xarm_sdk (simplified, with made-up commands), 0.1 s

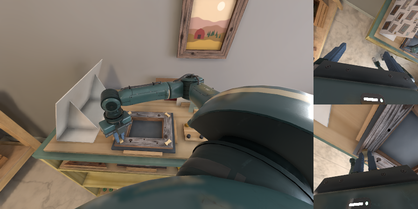R 409 -148 63, 0 8 -100, -5 -100 -8, 12. L 595 254 416, 29 -19 -94, -56 -83 -1, 110. Base. Head -45 42. Camera 86 -59 523, 53 -53 -67, -71 -71 0
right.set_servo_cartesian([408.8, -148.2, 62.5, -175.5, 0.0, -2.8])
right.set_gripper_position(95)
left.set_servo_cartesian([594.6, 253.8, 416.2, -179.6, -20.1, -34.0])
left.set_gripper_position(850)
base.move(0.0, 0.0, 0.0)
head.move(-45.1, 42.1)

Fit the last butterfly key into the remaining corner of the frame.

right.set_servo_cartesian([408.1, -149.0, 50.5, -175.5, 0.2, -2.8])
right.set_gripper_position(0)
left.set_servo_cartesian([596.3, 253.3, 415.5, -179.6, -20.0, -33.9])
base.move(0.1, 0.2, 0.0)
head.move(-44.9, 42.1)
